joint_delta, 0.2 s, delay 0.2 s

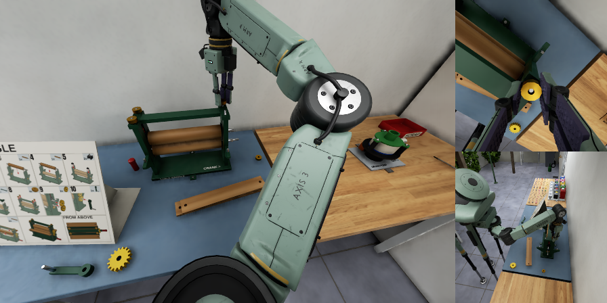R joints 51 119 -75 72 -65 111 -8, 752 -90 275, 0 0 -100, 61 -80 0, 25. Torso joints 599. Base. Camera 237 -15 514, 72 -13 -68, -18 -98 0

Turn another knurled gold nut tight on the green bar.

R509528463502537471961490 T499 B500500500
